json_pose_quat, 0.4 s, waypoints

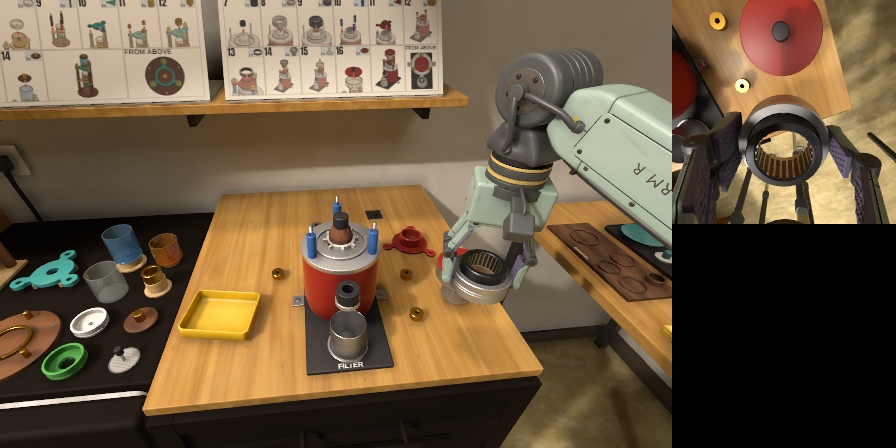R 580 -214 155, 0 1 -100, -29 -96 -1, 77. Base. Head -1 35. Camera 244 -2 475, 82 -1 -57, -2 -100 0
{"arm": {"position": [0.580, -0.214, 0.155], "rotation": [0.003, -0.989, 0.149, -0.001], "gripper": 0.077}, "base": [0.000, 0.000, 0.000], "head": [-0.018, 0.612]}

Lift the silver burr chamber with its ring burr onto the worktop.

{"arm": {"position": [0.572, -0.228, 0.064], "rotation": [0.002, -0.982, 0.190, 0.001], "gripper": 0.068}, "head": [-0.020, 0.611]}
